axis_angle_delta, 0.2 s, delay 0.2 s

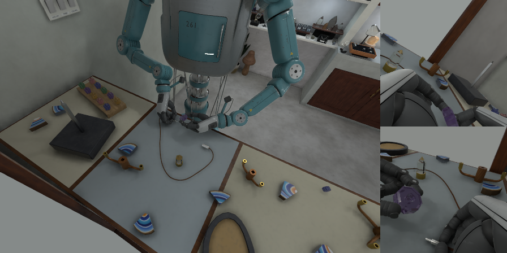R 404 -48 816, 12 49 -86, 97 -24 0, 0, tips 18 36 106, 19 53 107, 7 43 71. L 421 12 875, -27 -95 -16, -96 28 0, 17, tips 15 -25 124, 15 -70 125, 7 -44 65. Base. Camera 895 113 1415, -63 -10 -77, -23 97 6

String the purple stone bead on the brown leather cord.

right position: 0.1 0.1 1.8; rotation: -0.82 -0.51 0.27 6.9; gripper: 0.0; thumb: 0.0 0.3 -0.1; index: 0.0 -0.3 -0.2; middle: 0.0 0.0 -0.4
left position: 0.0 0.0 0.0; gripper: 0.3; thumb: 0.0 -0.5 -0.1; index: 0.0 0.5 -0.1; middle: 0.0 0.0 0.0
base: 0.0 0.0 0.0
